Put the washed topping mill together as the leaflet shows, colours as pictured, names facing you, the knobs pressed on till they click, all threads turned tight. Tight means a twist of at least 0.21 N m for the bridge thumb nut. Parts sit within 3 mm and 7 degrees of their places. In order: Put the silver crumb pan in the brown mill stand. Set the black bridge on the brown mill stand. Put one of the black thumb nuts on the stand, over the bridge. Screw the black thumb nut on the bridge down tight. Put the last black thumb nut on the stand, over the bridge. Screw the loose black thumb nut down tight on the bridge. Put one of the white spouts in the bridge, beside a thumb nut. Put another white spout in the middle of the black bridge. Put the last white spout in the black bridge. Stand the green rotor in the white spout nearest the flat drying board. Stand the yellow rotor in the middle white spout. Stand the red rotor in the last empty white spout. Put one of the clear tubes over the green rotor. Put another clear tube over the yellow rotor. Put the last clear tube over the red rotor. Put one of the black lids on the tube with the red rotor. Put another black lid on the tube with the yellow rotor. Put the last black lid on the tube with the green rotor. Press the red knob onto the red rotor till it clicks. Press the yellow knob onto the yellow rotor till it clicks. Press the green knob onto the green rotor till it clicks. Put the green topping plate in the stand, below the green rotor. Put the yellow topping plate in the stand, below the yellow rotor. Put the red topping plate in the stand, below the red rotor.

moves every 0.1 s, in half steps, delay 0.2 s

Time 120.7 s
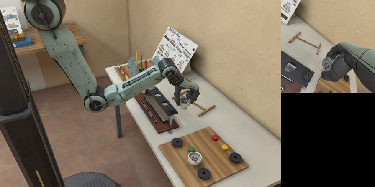C535 R552678484501600500590499543051t520520648i531590650m509589650r486551567e448654455

R439484585502484501500
R437486584502484501500
R438488582499486502500
R440500578501486503500
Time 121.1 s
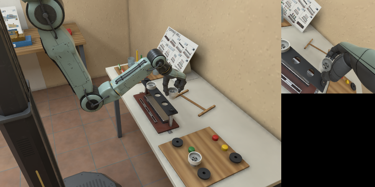C535 R541675499501600500586500551051t520520648i531590650m509589650r486551567e442655458

R445514574502486501500
R460534553502490501500
R478548529502494501500
R492546509t503522496
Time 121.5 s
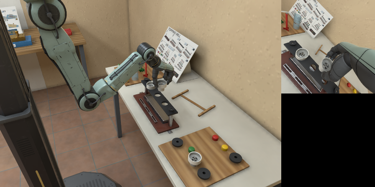C535 R526675519500600499579500561051t520520648i531590650m509589650r486551567e437656461

R499534502
R500520500
hold
hold
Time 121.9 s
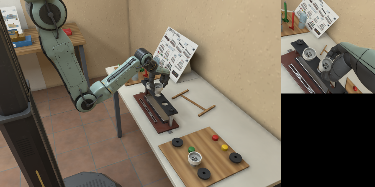C535 R523684523500600500577500563051t521520648i531590650m509589650r486551567e434657459

hold
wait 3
R498500499
R499504497
R502508497
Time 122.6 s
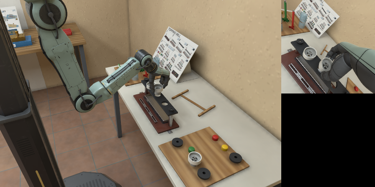C535 R523685523500600500577500563051t521520648i531590650m509589650r486551567e433657459

R501510498
R500510500
R500510500
R500510500
